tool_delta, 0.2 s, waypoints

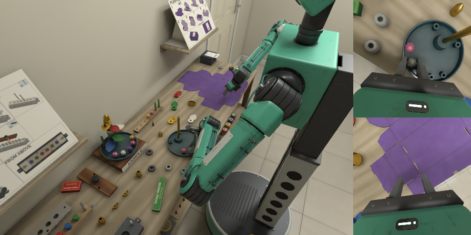R 348 894 1234, -24 91 35, 82 0 57, 50. L 77 931 769, -43 90 4, 10 0 99, 29. Base. Camera 975, 0 67 74, 100 0 0

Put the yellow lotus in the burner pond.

R500500500 L507504487500500500500 B500500500
